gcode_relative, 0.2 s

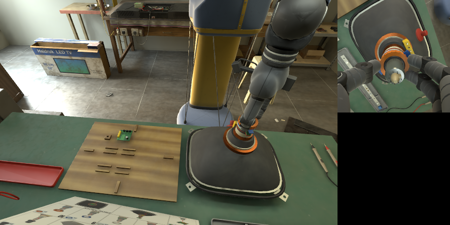R 846 -28 266, -2 1 -100, -86 51 2, 43, tips 0 -34 176, 15 33 178, -15 31 178. Base. Camera 1207 -216 625, -71 -9 -70, -11 99 -1

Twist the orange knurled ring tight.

G91 G1 X-0.4 Y-1.0 Z-0.2 A-0.1 B0.2 C-21.4 S28.4
M100 (index) 0.0 1.0 0.7
